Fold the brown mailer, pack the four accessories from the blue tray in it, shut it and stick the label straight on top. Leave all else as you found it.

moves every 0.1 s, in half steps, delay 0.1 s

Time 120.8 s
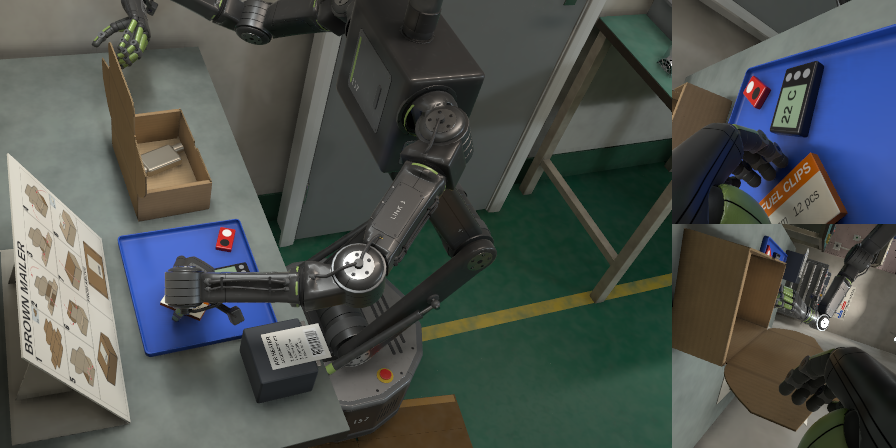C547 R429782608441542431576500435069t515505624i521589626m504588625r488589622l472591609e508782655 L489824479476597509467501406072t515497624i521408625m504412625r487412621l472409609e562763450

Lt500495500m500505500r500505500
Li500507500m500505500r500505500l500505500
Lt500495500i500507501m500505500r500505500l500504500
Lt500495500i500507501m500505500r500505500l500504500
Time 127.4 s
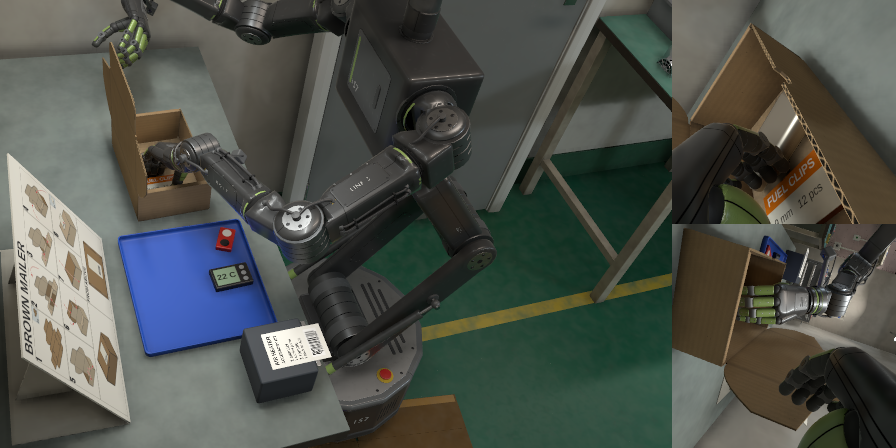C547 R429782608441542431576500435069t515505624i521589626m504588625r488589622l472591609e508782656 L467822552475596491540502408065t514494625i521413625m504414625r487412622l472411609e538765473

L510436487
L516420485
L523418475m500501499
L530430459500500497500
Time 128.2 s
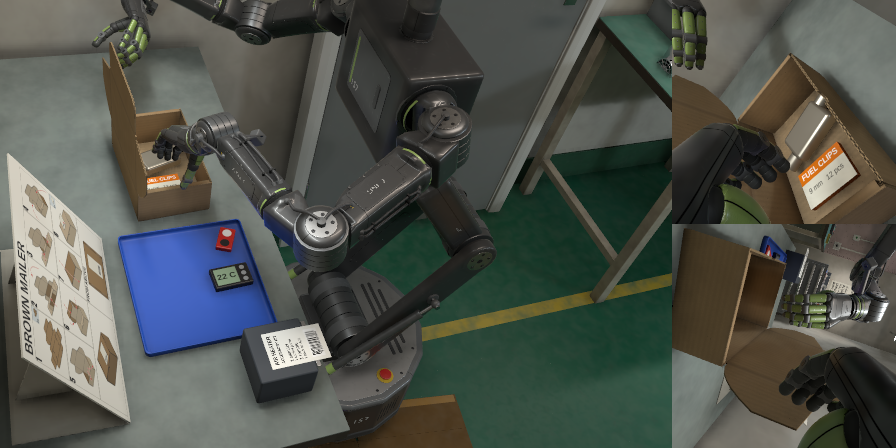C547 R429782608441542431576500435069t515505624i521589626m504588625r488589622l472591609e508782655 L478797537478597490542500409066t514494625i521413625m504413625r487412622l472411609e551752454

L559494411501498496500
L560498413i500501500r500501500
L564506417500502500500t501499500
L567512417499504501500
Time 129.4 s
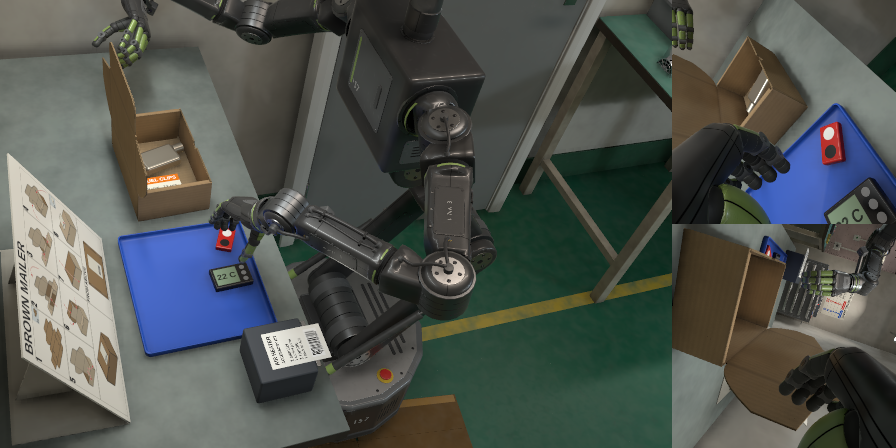C547 R429782608441542431576500435069t515505624i521589626m504588625r488589622l472591609e508782655 L509798498476597490539500408064t515493624i521414625m504413625r488413622l472411609e594747437

L500542494t500502500i500497500m500497500r500497500l500498499
L500578492500500500500
L500590492
L501580493500498500500
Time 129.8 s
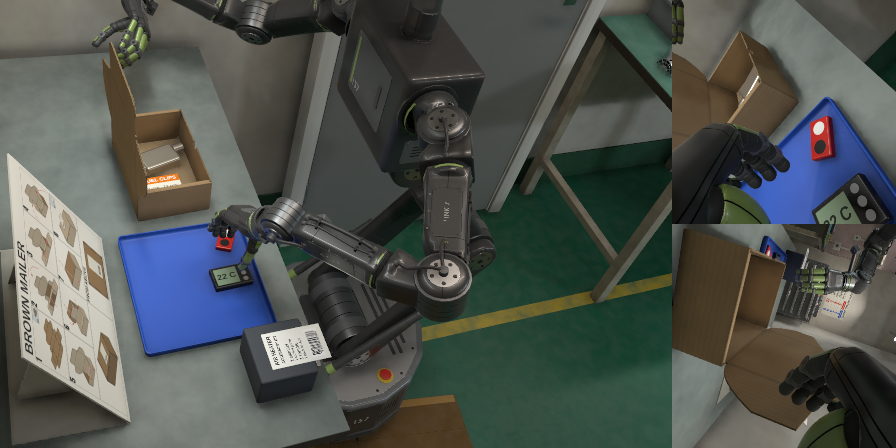C547 R429782608441542431576500435069t515505624i521589626m504588625r488589622l472591609e508782655 L509806498476597490539500408068t515494625i521412625m504411625r487411622l472410609e593750437

L501570496
L501558496
L501544496
L503530494
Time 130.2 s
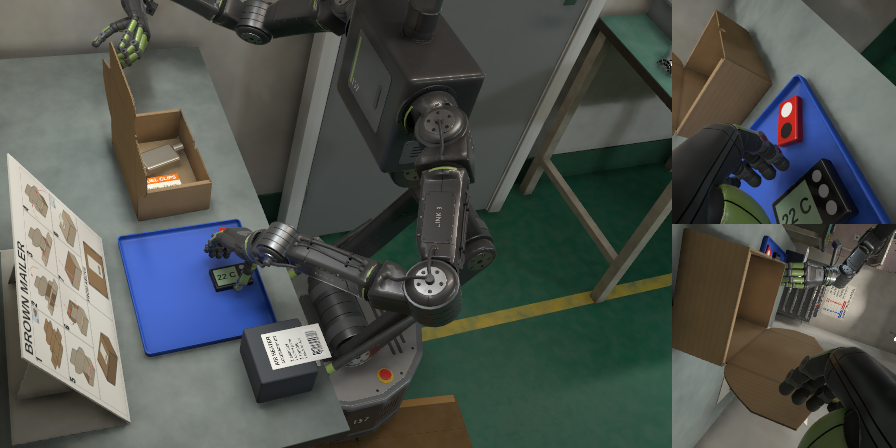C547 R429782608441542431576500435069t515505624i521589626m504588625r488589622l472591609e508782655 L509822498476597489540500408069t515495625i521411625m504411625r487410622l472409608e591756439

L503518494
L503510494
hold
Lt500495500i500505500m500505500r500505500l500507501
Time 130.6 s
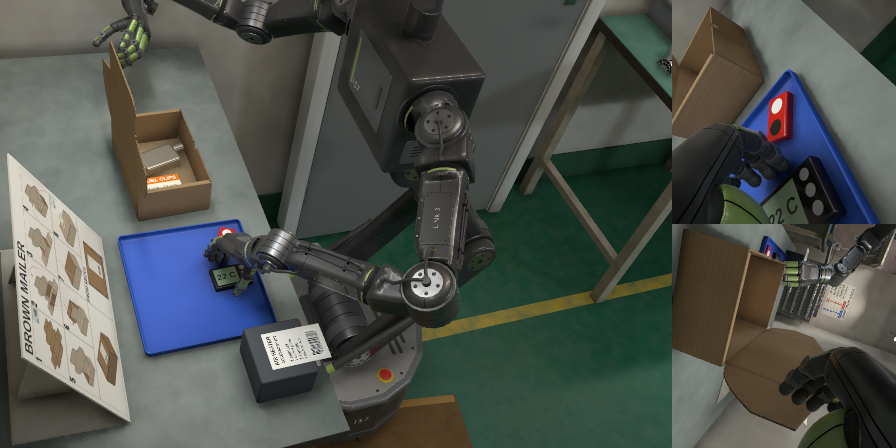C547 R430782608441542431576500435069t515505624i521589626m504588625r488589622l472591609e508782655 L509824498476596490540501408069t515495624i521411625m504411625r487410622l472409608e591757439

Ll500508501
Li500506500m500505500
Lt500495500i500506500m500505500r500505500l500505500
Lm500505500r500505500l500504500
Lt500495500m500505500r500505500l500504500
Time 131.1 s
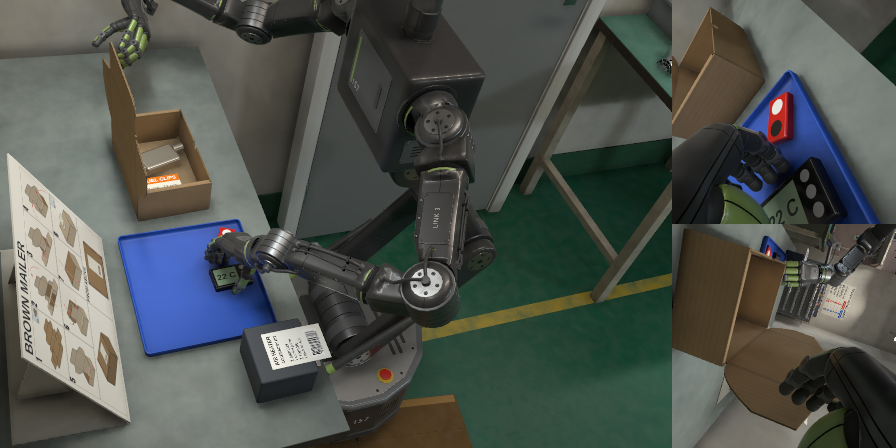C547 R429782608441542431576500435069t515505624i521589626m504588625r488589622l472591609e508782655 L508824498476596490540501408061t515492624i521413625m504418625r488417622l472419609e591757439

Li500501500m500505500r500505500l500505500
Lt501495500m500505500r500505500
Lm500505500r500505500l500505500
Lt501495500m500505500r500505500l500505500
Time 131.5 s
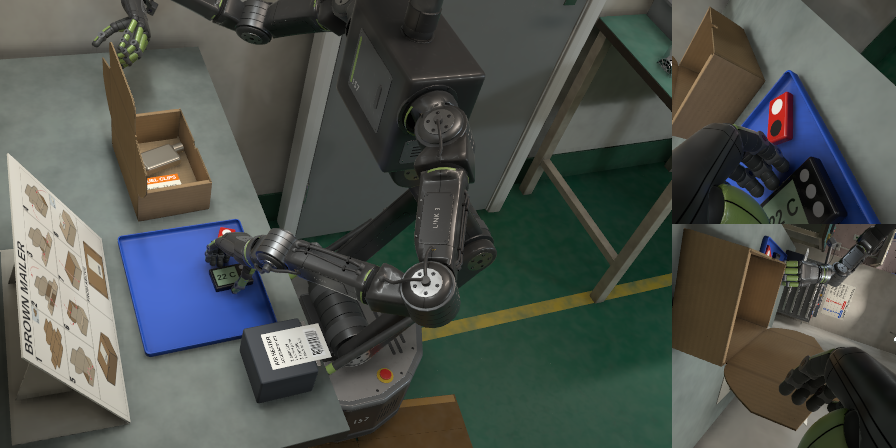C547 R429782608441542431576500435069t515505624i521589626m504588625r488589622l472591609e508782655 L509824498476596490540501408057t514489624i521412625m504423625r488423622l472424609e591757439

Lt501498500i500503501m499500500r500500499l500497500
Lt501493500i500506501m500501500r500499500
Lt501487499i500508500m500502499r500498500
Lt501485499i500509500m501504499
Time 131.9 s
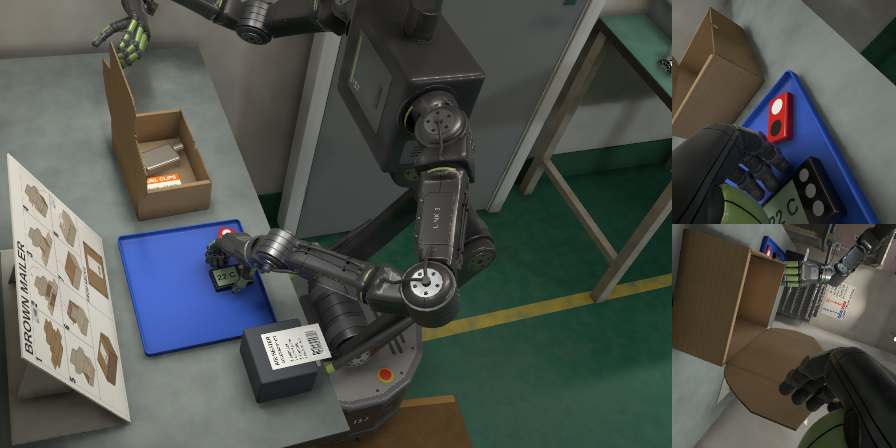C547 R429782608441542431576500435069t515505624i521589626m504588625r488589622l472591609e508782655 L509824498475596490540501408054t515488624i521413625m504423626r488425622l472423609e591757439

Li500509500m500505499
Lt500486498i500510500m500509498r500502500l500502500
Lm500510498l500503500
Lm501511498r500502500
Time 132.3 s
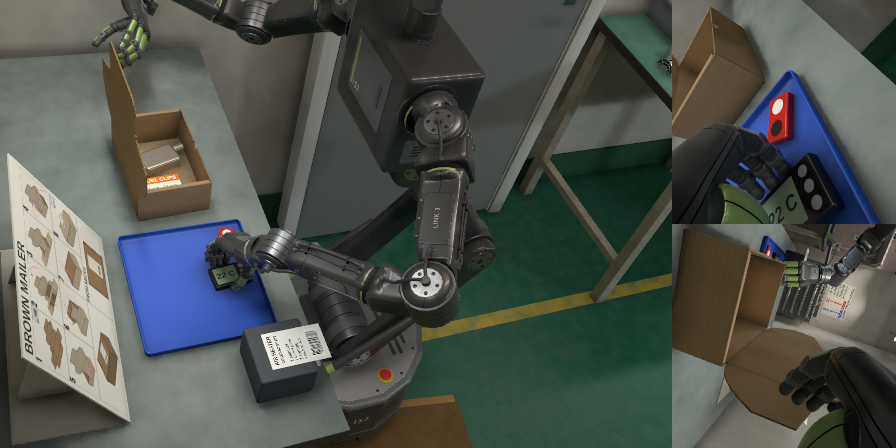C547 R429782608441542431576500435069t515505624i521589626m504588625r488589622l472591609e508782655 L508824498475596490540501408050t515484624i521416625m504422626r488425622l472423609e591757439

hold
L504502490
L504464496t499488498m500512497r500501500l500501500
L499420507e466472497
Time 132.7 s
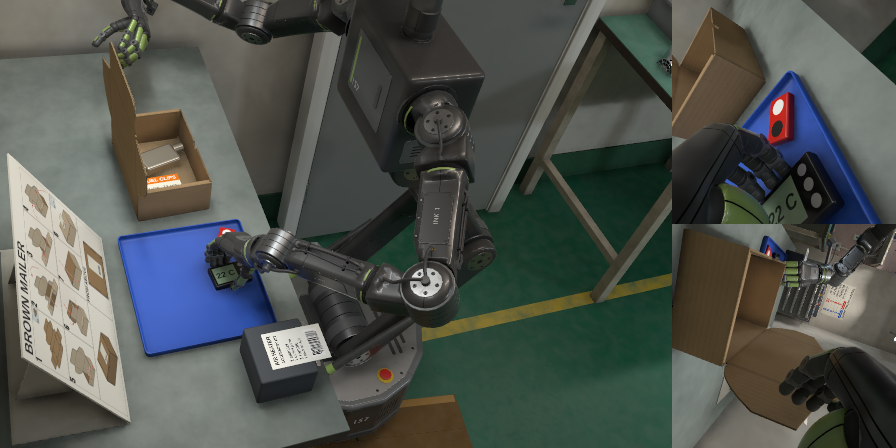C547 R429782608441542431576500435069t515505624i521589626m504588625r488589622l472591609e508782655 L509823498476597490540500408047t516484624i521421625m504422626r488427622l472425609e591756439

L490400524t499487498i500502500m500512497
L484404538
L473422552
L460444562
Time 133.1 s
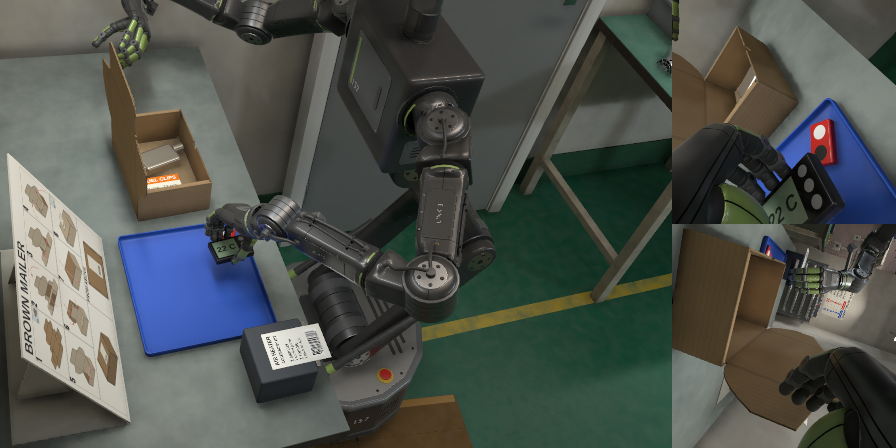C547 R429782608441542431576500435069t515505624i521589626m504588625r488589622l472591609e508782655 L505803505476596489540500408047t515484624i521421626m503423626r488427622l472426609e585750438

L444468572
L431486576e355508558
L429498579t498486498e354502571
L427500580
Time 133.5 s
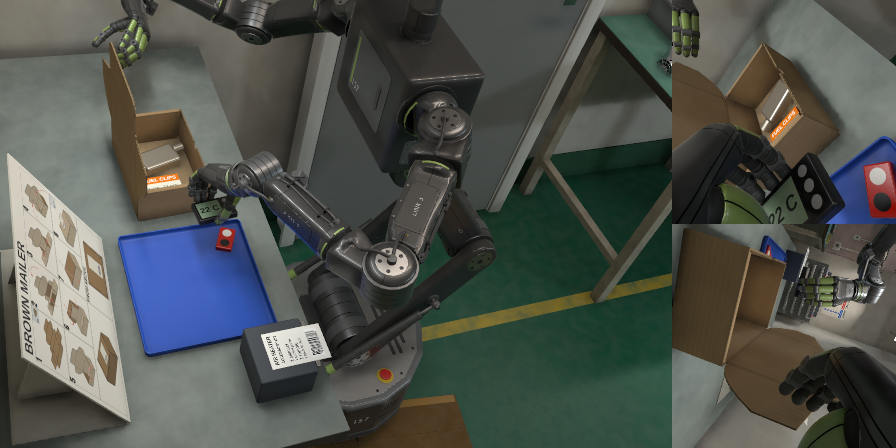C547 R429782608441542431576500435069t515505624i521589626m504588625r488589622l472591609e508782655 L492796520477597489540500409047t515484624i521421626m503423626r488427622l472426609e564752446

L427502580
L430502580
L437514581
L445528579
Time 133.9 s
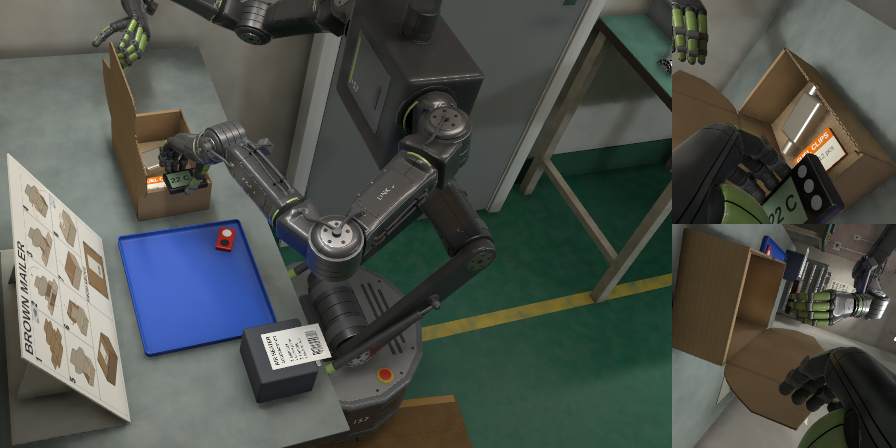C547 R429782608441542431576500435069t515505624i521589626m504588625r488589622l472591609e508783656 L476797538477597489540499408047t515484624i521421626m503423626r488427622l472426609e544753460

L463552565
L478572546
L491580525e464532569
L499576507
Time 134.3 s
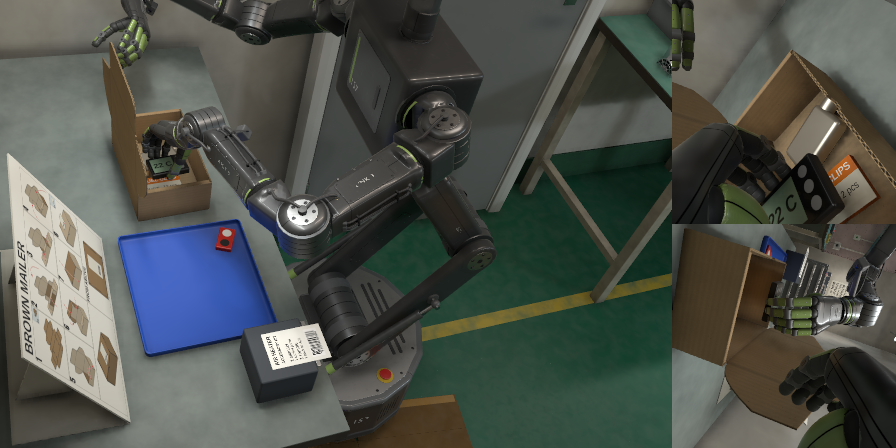C547 R429782608441542431576500435069t515505624i521589626m504588625r488589622l472591609e508783656 L468806550477597489540499408047t515484624i521421626m503423626r488427622l472426609e538758470

L503556497
L503534497
L501516496
hold
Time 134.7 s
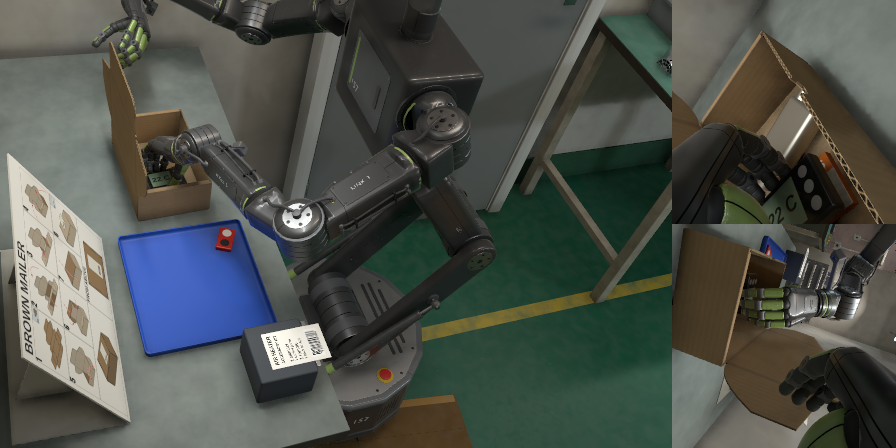C547 R429782608441542431576500435069t515505624i521589626m504588625r488589622l472591609e508782656 L467818552476597489540500408047t515484624i521421626m503423626r488427622l472426609e538764473

L503502497
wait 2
Lt498486498m501512497
L503500497
hold
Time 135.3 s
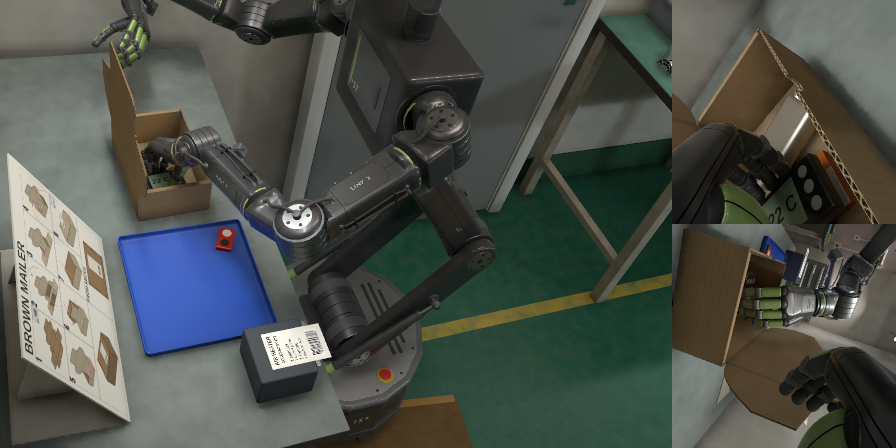C547 R429782608441542431576500435069t515505624i521589626m504588625r488589622l472591609e508782656 L467819552476597489540500408047t514484624i521421626m504423626r488427622l472426609e538764473

hold
L503500497
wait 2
L503504497
L503508497
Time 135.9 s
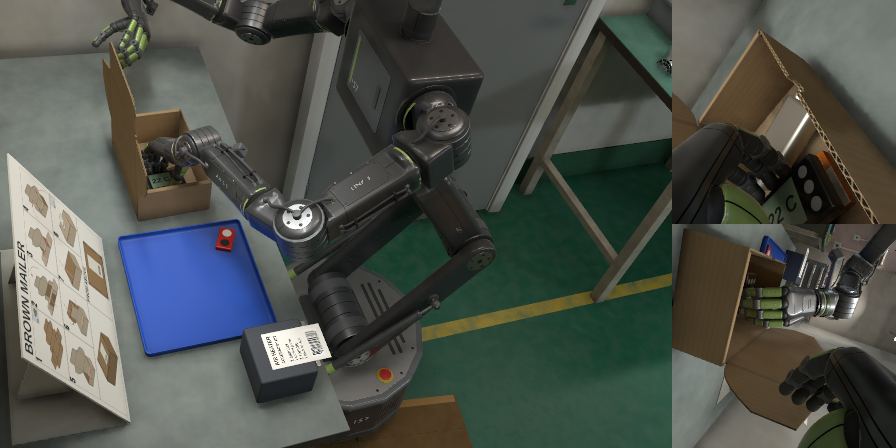C547 R429782608441542431576500435069t515505624i521589626m504588625r488589622l472591609e508782656 L468818552476597489540500408047t514484624i521421626m504423626r488427622l472426609e538764472

L503512497
L503514497
L503514497
L503512497
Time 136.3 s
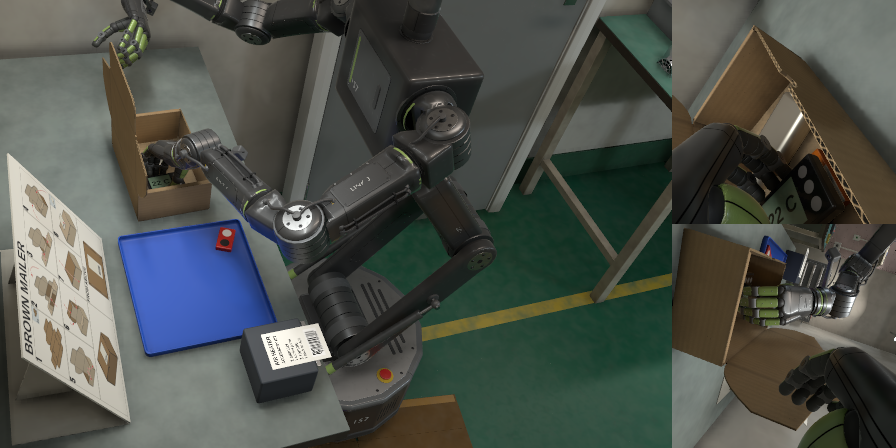C547 R429782608441542431576500435069t515505624i521589626m504588625r488589622l472591609e508782656 L468821552476597489540500408047t514484624i521421626m504423626r488427622l472426609e538765473

L503512497
L503512497
R506498497 L504500499
R506500497 L503498497
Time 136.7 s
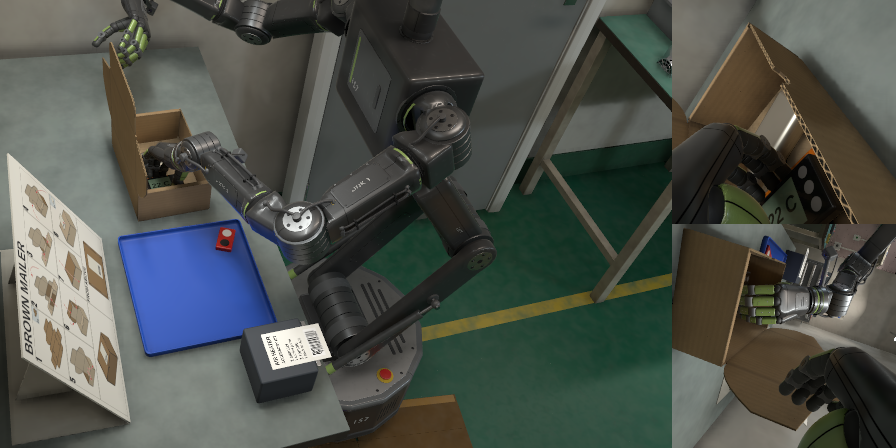C547 R430781608441542431576500435069t515505624i521589626m504588625r488589622l472591609e508782656 L468822552476597490540500408047t514484624i520421625m504423626r488427622l472426609e539766473

hold
hold
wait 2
Lt499487499
L501502496t500494500i500501500m500506499
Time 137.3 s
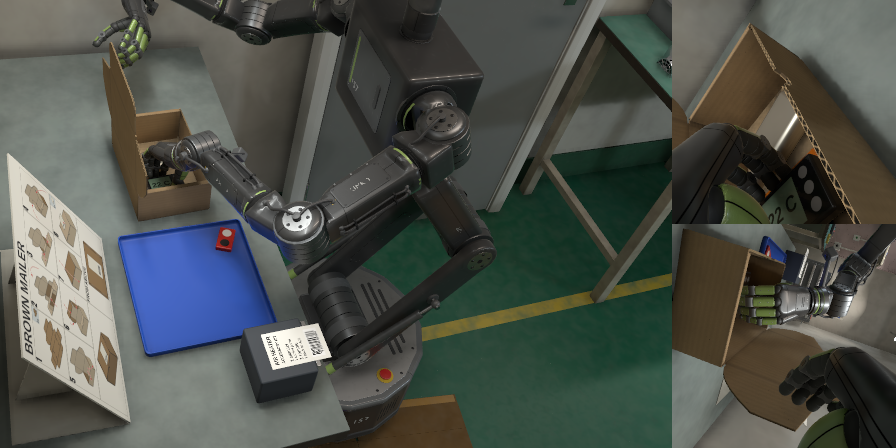C547 R430781608441542431576500435069t515505624i521589626m504588625r488589622l472591609e508783656 L468821552476597489540500408047t514484624i521421625m504423626r488427622l472426609e538766473

Lt500500499i500499500m500499500
Lt500502500i500497500m500497500r500497500l500497500
Lt500504500i500495500m500495500r500495500l500495500
Lt500508500i500492500m500491499r500486500l500486500
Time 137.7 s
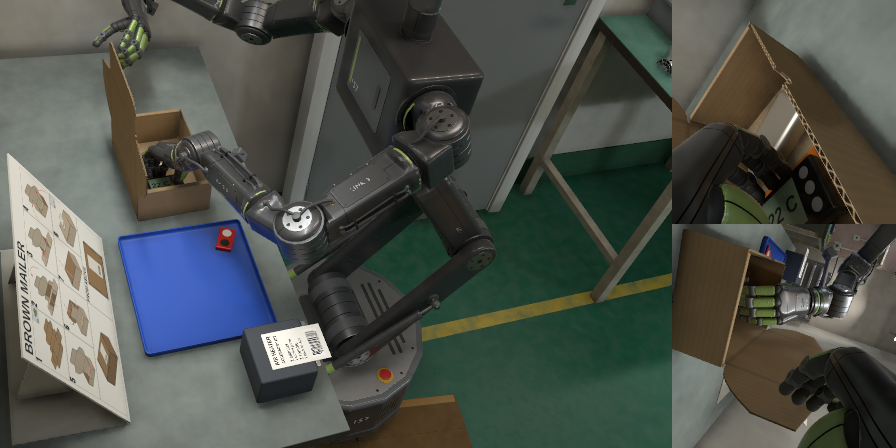C547 R430781608441542431576500435069t515505624i521589626m504588625r488589622l472591609e508783656 L468821552476597489540500408052t514487624i521419626m504420626r488426622l472424609e538766473

Lt501506500i500495500m500493499
Lr500492500
Lm501500500
L503482497m500501500
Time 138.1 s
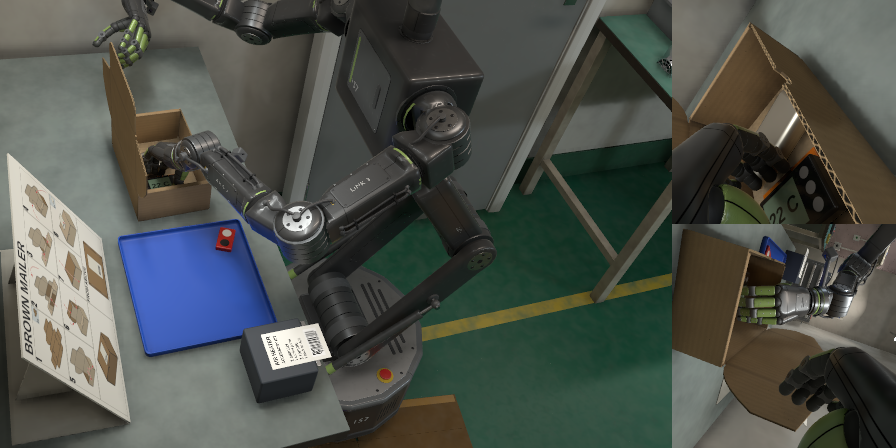C547 R430781608441542431576500435069t515505624i521589626m504588625r488589622l472591609e508783656 L468821552476597489540500408065t515493624i521414626m504413625r488413622l472411609e538766473

L504454496t500499500
L509426492
L516414485
L527420468501500499500
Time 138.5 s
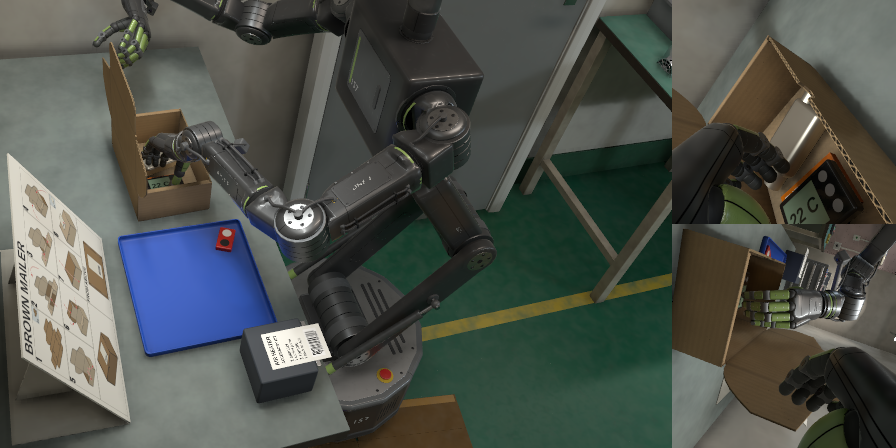C547 R430781608441542431576500435069t515505624i521589626m504588625r488589622l472591609e508783656 L468812551476596489540500408064t515493624i521414626m504414625r487413622l472411609e538761471

L539442448501500496500
L549462427501498496500e514470472
L555478413503498494500e527478465
L556486409503496494500e536482462
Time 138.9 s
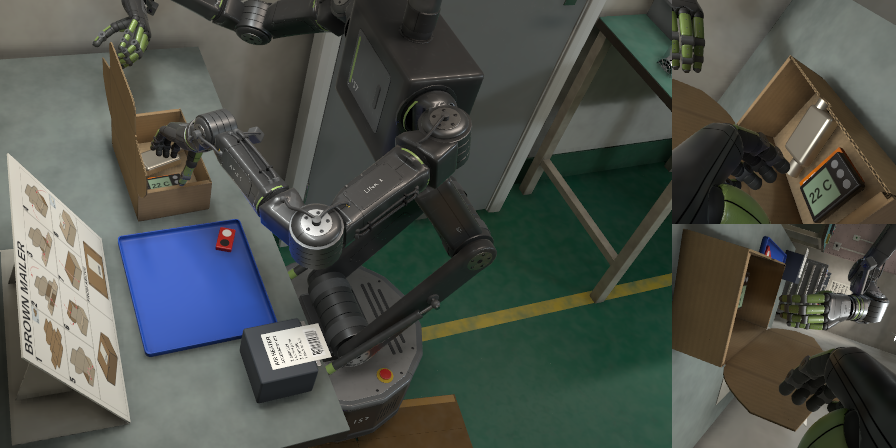C547 R430781608441542431576500435069t515505624i521589626m504588625r488589622l472591609e508783656 L477798539478597490541500409064t515492624i521414626m504414625r487413622l472411609e549754456

L557490413503492494500t500499500m500501500r500501500
L553494431501480496500t500495500i500504500m500505500r500505500l501508500
L546502455500464497500
L538508476499450499500t500495500i500504500m500505500r500505500l500503499
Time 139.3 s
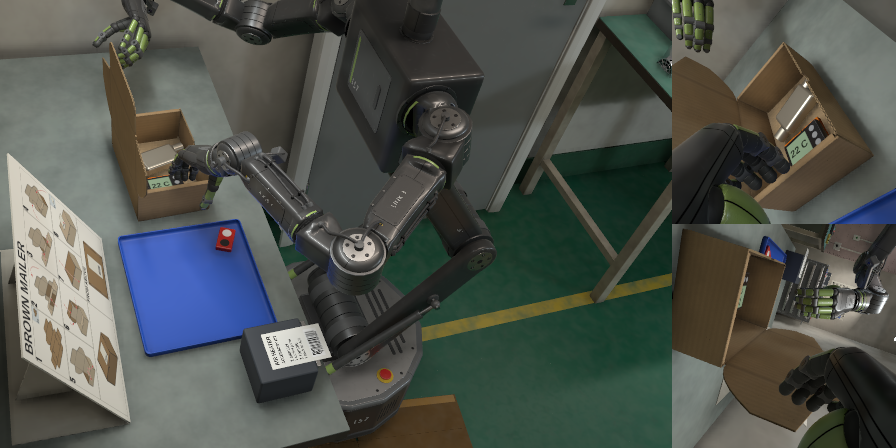C547 R430781608441542431576500435069t515505624i521589626m504588625r488589622l472591609e508782656 L489795523481598489551500414059t515490624i521415626m504416625r488416622l473416610e563752446

L534512489497440500500t500496500i500505500m500505500r500505500l500501499
L531512495497436500500t500496500i500505500
L531510495499436501500i500502500m500501500l500502500
L530510493499436501500t501492499i500504499m500502499
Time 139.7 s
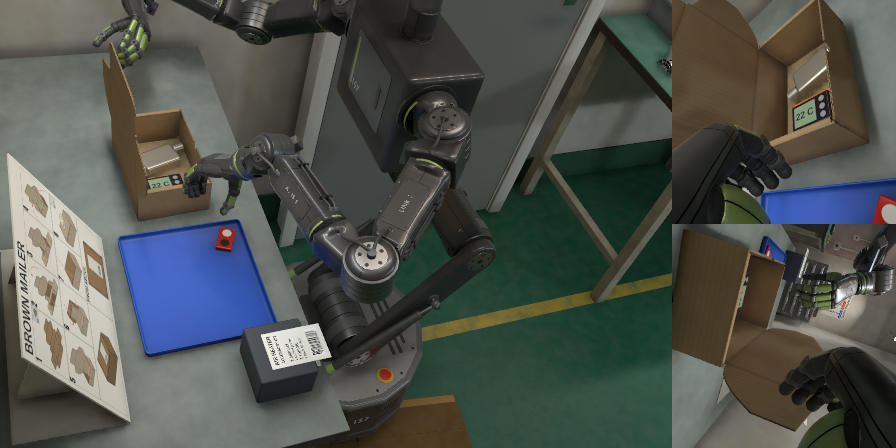C547 R430782608441542431576500435069t515505624i521589626m504588625r488589622l472591609e508782656 L496797521488597480583499444049t515485624i521421626m504422625r488421622l473419609e564755447

L531510495497436500500t500497500i500502500m500501500
L528510495497444500500t500501500i500501500m500500501
L523508495497458500500i500499500m500499500e422514560
L514508494497474500500e430506552
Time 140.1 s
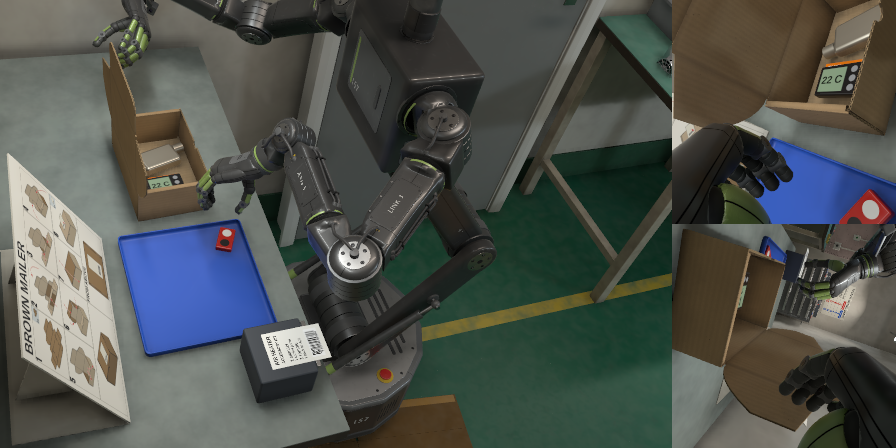C547 R430781608441542431576500435069t515505624i521589626m504588625r488589622l472591609e508782656 L502798520496597475599500484045t515482624i521423625m504422626r488422622l473420609e558759452

hold
L501504496500498500500
hold
hold
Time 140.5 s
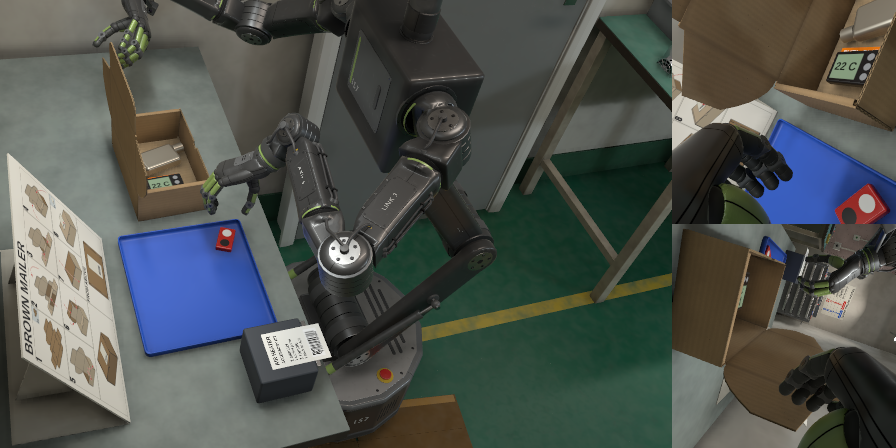C547 R430781608441542431576500435069t515505624i521589626m504588625r488589622l472591609e508783656 L504798520498597474600500492047t515484624i521422625m504422625r488422622l473420609e556759452

hold
hold
L501506496
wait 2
L500510494t500501500i500499500r500499500l500499500
